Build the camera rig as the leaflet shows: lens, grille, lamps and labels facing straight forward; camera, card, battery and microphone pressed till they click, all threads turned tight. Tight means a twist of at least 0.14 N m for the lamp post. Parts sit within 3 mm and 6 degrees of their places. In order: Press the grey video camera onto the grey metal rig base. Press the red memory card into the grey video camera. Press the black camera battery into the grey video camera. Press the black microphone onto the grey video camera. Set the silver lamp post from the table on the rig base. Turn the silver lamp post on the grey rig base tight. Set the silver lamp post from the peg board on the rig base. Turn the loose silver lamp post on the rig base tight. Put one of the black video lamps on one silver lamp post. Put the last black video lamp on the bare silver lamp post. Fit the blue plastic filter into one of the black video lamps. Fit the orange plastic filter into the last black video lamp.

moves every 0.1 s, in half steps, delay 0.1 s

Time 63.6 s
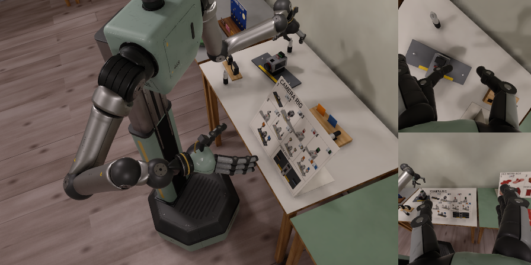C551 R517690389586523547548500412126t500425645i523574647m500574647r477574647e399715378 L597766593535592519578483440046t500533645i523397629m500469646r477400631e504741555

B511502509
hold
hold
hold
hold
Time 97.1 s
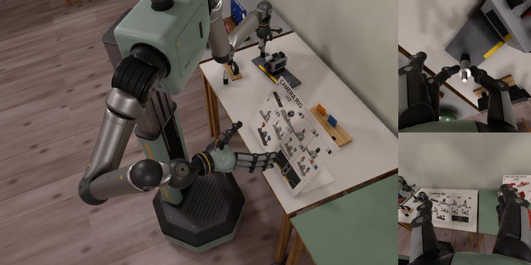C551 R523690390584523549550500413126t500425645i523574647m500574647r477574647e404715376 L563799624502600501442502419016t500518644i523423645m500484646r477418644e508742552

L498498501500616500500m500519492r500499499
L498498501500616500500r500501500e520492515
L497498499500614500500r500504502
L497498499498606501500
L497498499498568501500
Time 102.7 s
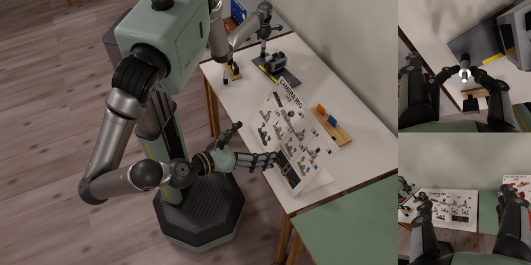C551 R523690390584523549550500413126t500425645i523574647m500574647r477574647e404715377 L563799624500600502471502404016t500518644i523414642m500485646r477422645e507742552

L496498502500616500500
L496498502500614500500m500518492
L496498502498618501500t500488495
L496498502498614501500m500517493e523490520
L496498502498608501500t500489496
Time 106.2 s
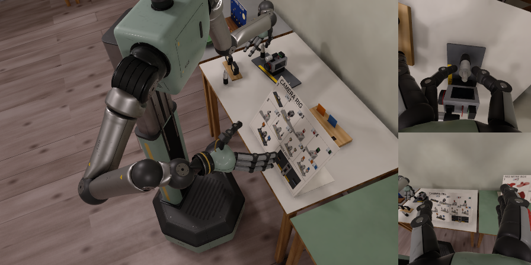C551 R523690390584523549550500413126t500425645i523574647m500574647r477574647e404715377 L563799624498600499573502569027t500523644i523398629m500478646r477398629e513738562

L498498501500436500500
L498498501500476500500
hold
hold
L496500500498508501500m500501500
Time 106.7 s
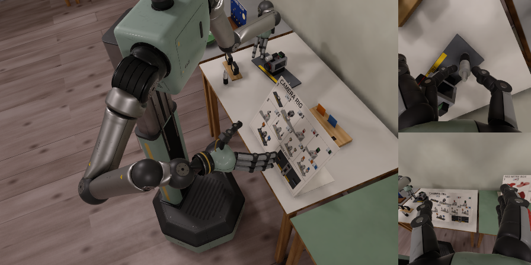C551 R523690390584523549550500413126t500425645i523574647m500574647r477574647e404715377 L564799624499600499540502592027t500523644i523398629m500478646r477398629e515737563

L496500500498514501500t500496500m500504500
L498500501500520500500
L498498501500532500500m500504500
L497498499500564500500m500504499
L497498499499598498500t500489496i500503503m500519493r500504503
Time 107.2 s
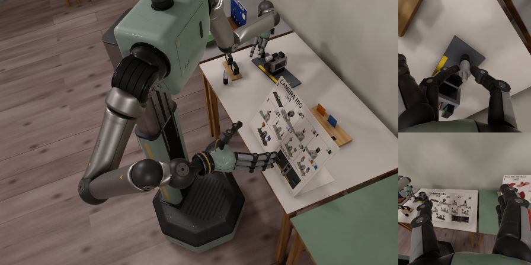C551 R523690390584523549550500413126t500425645i523574647m500574647r477574647e404715377 L563799624498600498559503580020t500520644i523398629m500482646r477398629e513738562

L497500499499612498500t500477489i500505505m500534481r500506505
L498498501500616500500t500472485i500506505m500539475r500506505
L498498501500616500500t500475488i500506505m500535479r500506505
L498498501500614500500i500506505m500534480r500506505
L496496502500614500500t500476489i500507505m500533481r500507505
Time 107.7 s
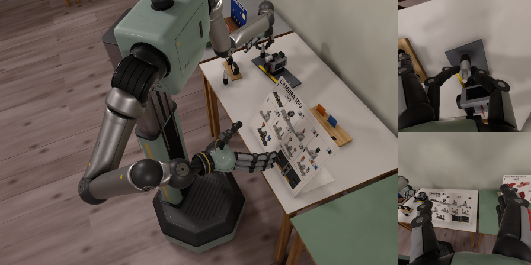C551 R523690390584523549550500413126t500425645i523574647m500574647r477574647e404715377 L563800624497600500599503487015t500518644i523404635m500485645r477405635e508740558

L496496502499614498500t500477490r500507504
L498498501499614498500i500505503m500532482r500505503
L498498501499616498500t500478490i500506503r500506504
L498498501500614500500i500506504m500531483r500507504
L498498501500616500500t500479491i500506504m500530484r500505503
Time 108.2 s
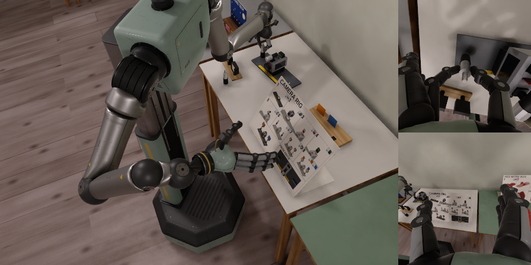C551 R523690390584523549550500413126t500425645i523574647m500574647r477574647e404715377 L563800624499600502534502406015t500518644i523413641m500485645r477413641e507741554

L498498501499612498500i500505503r500502501
L498498501499614498500t500480491i500501500m500529485r500502501
L496498500500614500500
L496498500500614500500t500480492i500500499m500528486
L496498500498616501500t500481492i500503501
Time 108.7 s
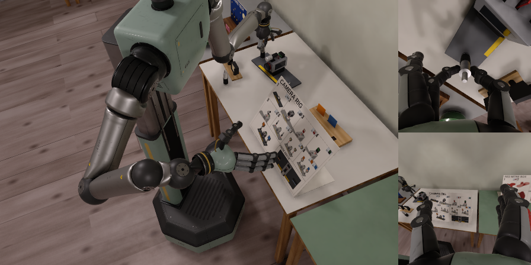C551 R523690390584523549550500413126t500425645i523574647m500574647r477574647e404715377 L563800624502600501432502426015t500518644i523417643m500485645r477419644e508741552

L497498499498616501500
L497498499498614501500t500483493i500504502m500527487r500501500e521492521
L496498500500606500500t500484493m500525488
L496498500500568500500t500484494m500524489r500501500
L496498500498522501500t500485494r500502501
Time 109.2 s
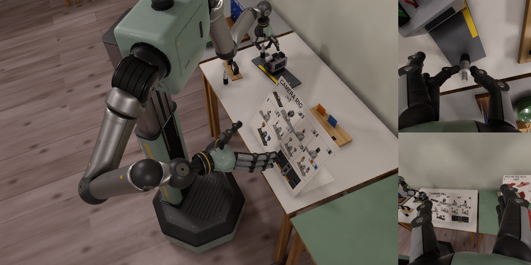C551 R523690390584523549550500413126t500425645i523574647m500574647r477574647e404715377 L563800624502600499402502520015t500518644i523422645m500485646r477420644e512740556

Lm500523489
Lt500486495m500522490r500502501
Lt500490496m500517493r500501500
L497498499500494500500t500496499m500506498r500499500
L497498499500488500500t500501500m500501500
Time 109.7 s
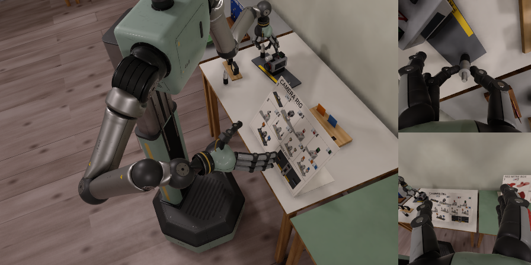C551 R523690390584523549550500413126t500425645i523574647m500574647r477574647e404715377 L563800624502600499403502523016t500518644i523422645m500484646r477422645e513740556

L497498499500482500500m500499500
L497500499500474500500t500501500
L498500501500442500500t500501500
L499498503500408500500t500503500m500498500
L499498503500396500500
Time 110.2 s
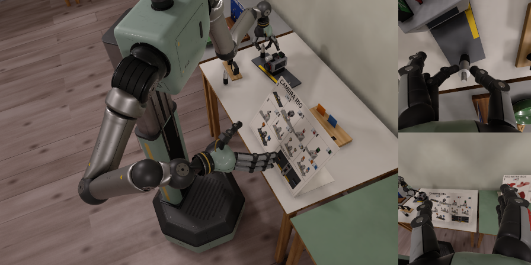C551 R523690390584523549550500413126t500425645i523574647m500574647r477574647e404715377 L563800624502600499402502479021t500520645i523422645m500481646r477420645e511741554

L498500501500390500500m500499499
L498498501500392500500i500490495m500498500r500491494
L498498501500394500500t500501500i500484491r500485490
L498498501500396500500i500484490r500483489
L498500501502394499500t500501500i500487491r500485490
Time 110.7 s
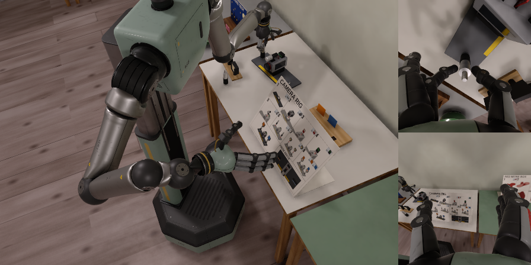C551 R523690390584523549550500413126t500425645i523574647m500574647r477574647e404715377 L563799624501600501467501405025t500523645i523409638m500479646r477408637e508741552

L498500501502392499500i500489492m500499500r500490493
L497500499500392500500
L498498501500392500500i500496496r500498498
L498498501500392500500
L498498501500394500500i500499499r500498498
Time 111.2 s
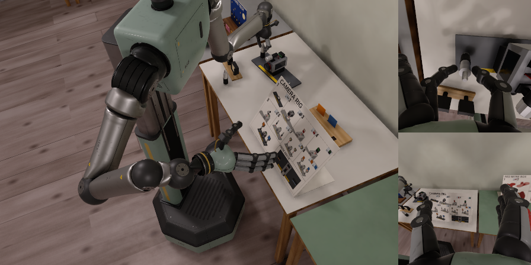C551 R523690390584523549550500413126t500425645i523574647m500574647r477574647e404715377 L563799624499600501564502423027t500523645i523399630m500478646r477399631e507741554

L498500501500396500500
L498500501500394500500
L498498501500392500500
L498500501500394500500e510494515
L500500500500394500500
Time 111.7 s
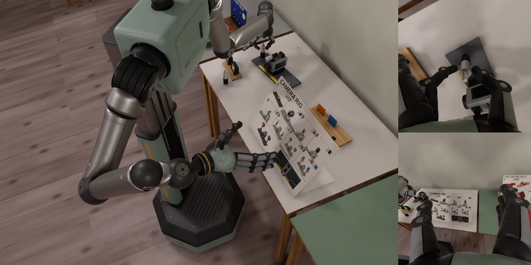C551 R523690390584523549550500413126t500425645i523574647m500574647r477574647e404715377 L563800624498600500599502515027t500523645i523398629m500478646r477399631e510740558

L500498500498394501500
L499498498498394501500
L498498501500394500500
L498500501501402502500e515492513
L498498501501440502500
